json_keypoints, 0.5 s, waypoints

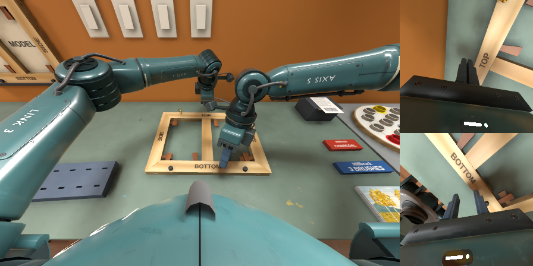R 316 -75 884, -24 14 -96, 84 -47 -28, 34. L 620 -27 872, 40 0 -92, -92 1 -40, 2. Base. Head 0 47. Camera 109 0 1217, 68 0 -73, 0 -100 0
{"right": {"points": [345.2, -91.4, 999.0, 293.3, -62.4, 891.4, 338.3, -87.4, 876.3]}, "left": {"points": [572.6, -27.2, 982.1, 610.0, -26.8, 867.6, 630.3, -27.0, 876.3]}, "base": [0.0, 0.0, 0.000], "head": [0.000, 0.822]}

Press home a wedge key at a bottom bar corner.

{"right": {"points": [353.8, -157.9, 1001.6, 326.9, -91.0, 888.3, 373.0, -201.8, 876.2]}, "left": {"points": [466.2, -5.6, 1003.7, 447.2, -6.1, 877.1, 534.4, -7.0, 895.4]}, "base": [0.2, -0.2, 0.000]}
